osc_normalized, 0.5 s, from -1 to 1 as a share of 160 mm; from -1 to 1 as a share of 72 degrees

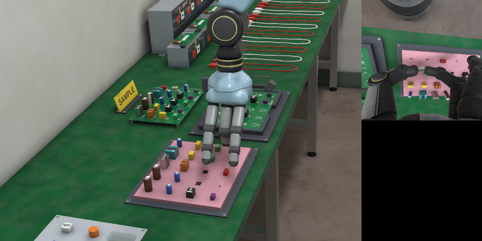R 489 245 49, -2 8 -100, -24 97 8, 13, tips 0 -20 157, 30 113 166, 0 16 160, -30 113 166. Camera -110 1329 736, 50 -74 -45, -85 -52 -9

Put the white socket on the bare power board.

[0.243, -0.636, 0.021, -0.007, 0.001, 0.359, 0.87, 0.000, 0.000, 0.000, 0.000, 0.000, 0.000, 0.000, 0.000, 0.000, 0.000, 0.000, 0.000]
